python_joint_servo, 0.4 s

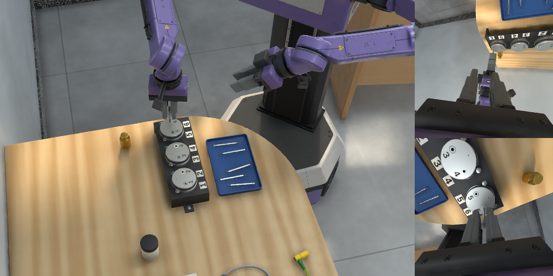R joints 121 18 46 77 105 81 -10, 583 -133 101, 0 0 -100, 44 -90 0, 13. L joints 122 47 65 111 -37 -42 -19, 502 19 224, 20 -74 -64, 97 26 0, 25. Torso joints 674. Camera 1433 406 1323, -54 -27 -80, -47 88 2
right.servo_j([2.105, 0.320, 0.800, 1.344, 1.836, 1.419, -0.172])
right.gripper.move(0.013)
left.servo_j([2.123, 0.825, 1.143, 1.940, -0.650, -0.726, -0.326])
left.gripper.move(0.025)
torso.move(0.674)

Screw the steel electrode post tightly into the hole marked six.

right.servo_j([2.104, 0.320, 0.800, 1.343, 1.836, 1.420, -0.173])
right.gripper.move(0.000)
